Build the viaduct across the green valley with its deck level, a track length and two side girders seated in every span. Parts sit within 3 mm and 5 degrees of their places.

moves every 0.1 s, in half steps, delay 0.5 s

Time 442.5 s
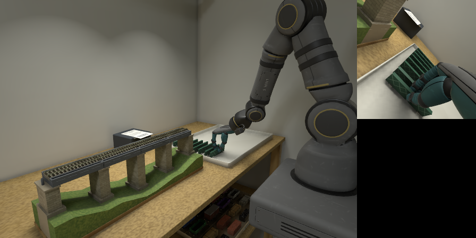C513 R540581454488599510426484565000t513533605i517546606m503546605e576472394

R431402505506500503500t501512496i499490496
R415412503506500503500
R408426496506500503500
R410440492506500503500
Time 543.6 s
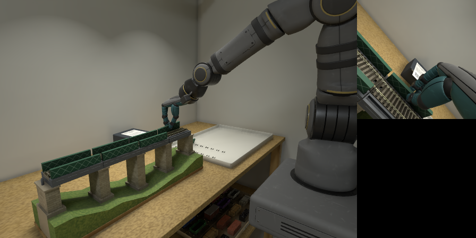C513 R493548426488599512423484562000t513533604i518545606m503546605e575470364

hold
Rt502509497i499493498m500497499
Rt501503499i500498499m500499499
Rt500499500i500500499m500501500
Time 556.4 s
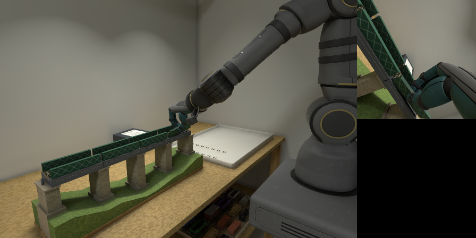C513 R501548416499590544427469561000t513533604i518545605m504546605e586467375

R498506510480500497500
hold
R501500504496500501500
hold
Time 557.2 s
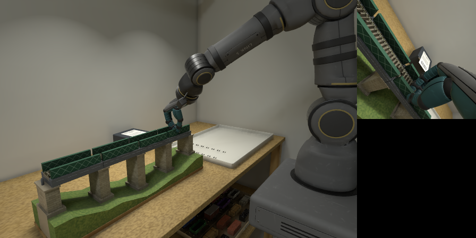C513 R499549417514597519425498567000t513533604i518545605m504546605e582468378

Rt500499500i500501500m500501500
Rt500499500i500501500m500501500
Rt500498500i500502500m500502500
Rt500498500i500502500m500502500
Rt500497500i500503500m500503500
Ri500503500m500503500
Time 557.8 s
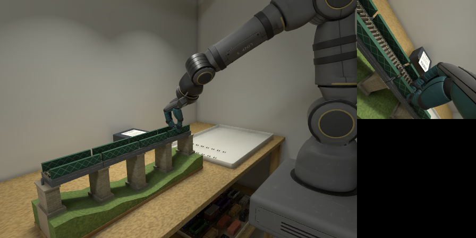C513 R499549417513597519425497567002t513532604i518546605m504547605e583468378

Rt500498500i500503500m500503500
Rt500498500
hold
Ri500501500
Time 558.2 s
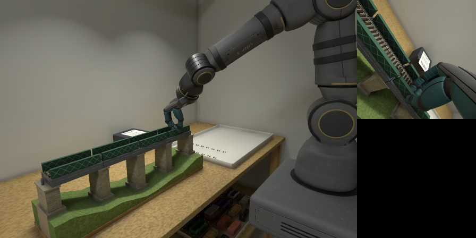C513 R499549417513597519425497567006t512529604i518548605m504549605e583468378

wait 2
R499498501
R500482500
R503462500
R513436502
R523424501
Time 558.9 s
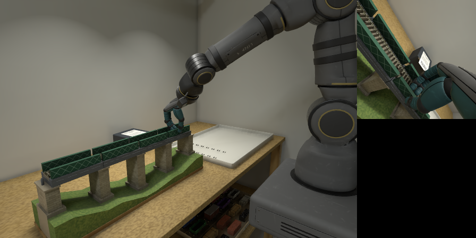C513 R499549417513597519425497567013t512526604i518552605m504552605e583468378

R520442501
R511470500
hold
hold
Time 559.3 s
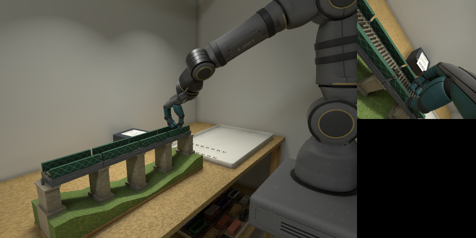C513 R499545417513597519425497567013t512526604i518552605m504552605e584468377

hold
R527472491t500494500i500506500m500506500
R557448476t500488500i500512500m500512500
R578440457t500484500i500516500m500514500
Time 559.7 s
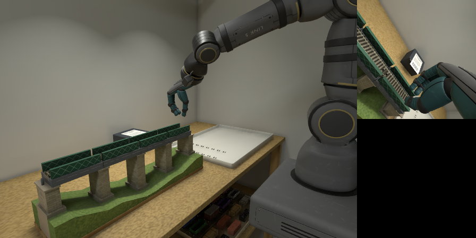C513 R502536417513597519425497567013t512526604i518552605m504552605e590467374

R575454443t500482500i500517500m500516500
R558474436t500484500i500515500m500516500
R541490439
R525504451e531510498
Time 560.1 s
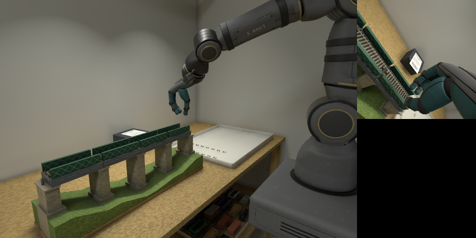C513 R505533416513597519425497567019t512523604i518556605m504556605e591467373

R512508466
R505508485
hold
hold
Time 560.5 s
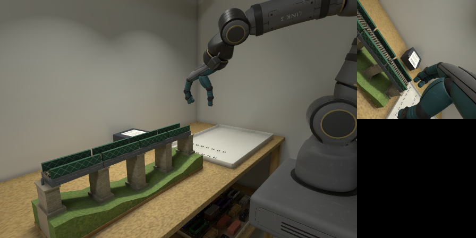C513 R517525405513597519425497566060t512503605i518576605m504575605e608470366

hold
hold
hold
hold
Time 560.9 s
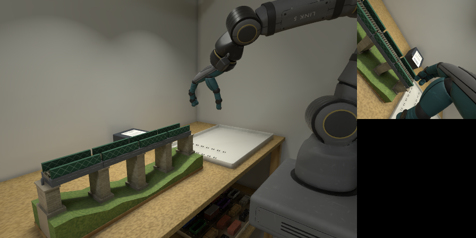C513 R520527399513597519425497567066t512500604i518578605m504579605e612471365

hold
hold
hold
hold
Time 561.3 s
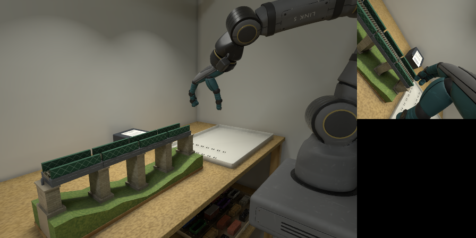C513 R520527399513597519425497567066t512500604i518578605m504579605e612471365

hold
hold
hold
hold
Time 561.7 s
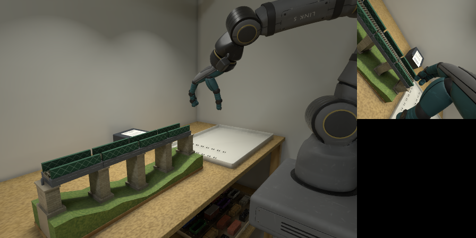C513 R520527399513597519425497567066t512500604i518578605m504579605e612471365

done
